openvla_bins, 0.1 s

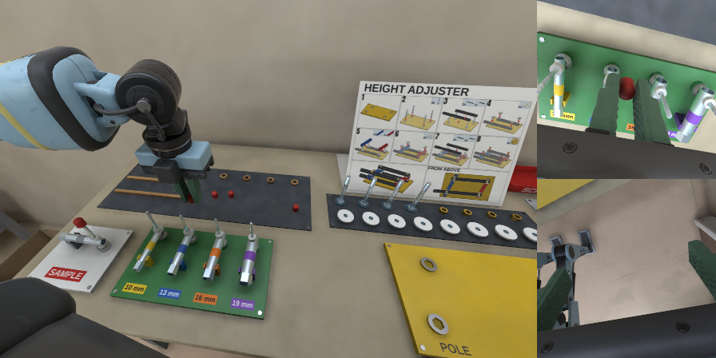R 533 151 53, 0 73 68, 95 21 -23, 110. L -158 35 426, 0 73 68, 99 8 -10, 14. Base. Head 18 43. Camera 1245, 0 -74 -68

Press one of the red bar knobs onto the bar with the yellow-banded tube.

128 128 128 128 128 128 255 111 130 124 128 128 128 0 128 128 128 128 128
